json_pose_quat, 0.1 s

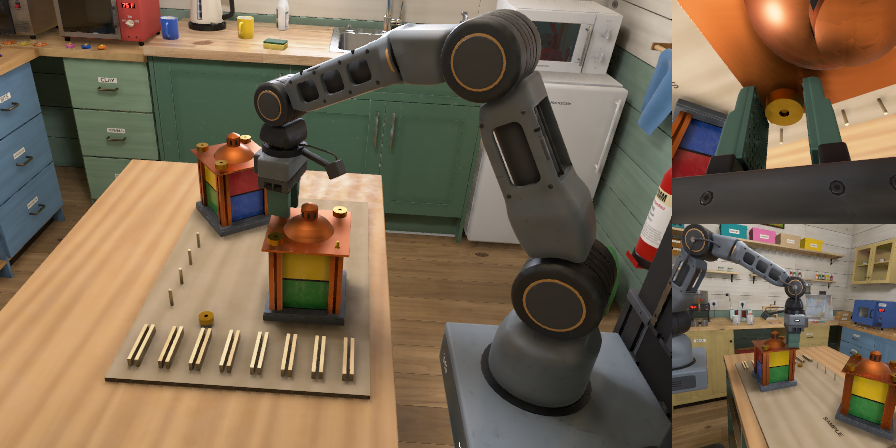R 464 -242 176, 0 0 -100, 26 97 0, 28. Base. Camera 363 598 649, 1 -86 -52, -100 -4 5
{"arm": {"position": [0.464, -0.242, 0.176], "rotation": [0.000, 0.130, 0.992, -0.001], "gripper": 0.028}, "base": [0.000, 0.000, 0.000]}

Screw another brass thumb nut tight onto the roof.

{"arm": {"rotation": [0.001, 0.067, 0.998, -0.001], "gripper": 0.038}}
